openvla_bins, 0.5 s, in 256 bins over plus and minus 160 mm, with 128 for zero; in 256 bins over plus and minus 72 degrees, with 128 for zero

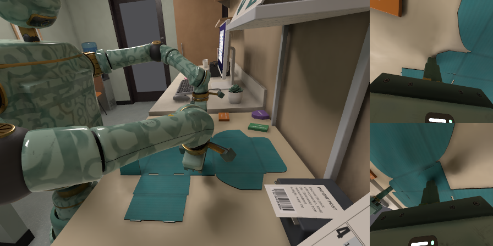R 46 123 548, 14 57 81, -26 81 -53, 0. L 78 12 794, 9 91 40, -12 41 -90, 0. Base. Camera 364, -9 -90 -42

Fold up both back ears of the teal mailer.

128 128 128 128 128 128 0 124 114 103 95 129 133 0 128 128 128
